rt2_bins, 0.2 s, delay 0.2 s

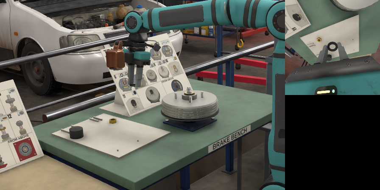R 622 17 979, 5 14 -99, -95 31 -1, 32. Camera -313 1446 1466, 51 -81 -30, -85 -52 -5

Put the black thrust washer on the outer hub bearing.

0 98 104 128 122 129 125 192
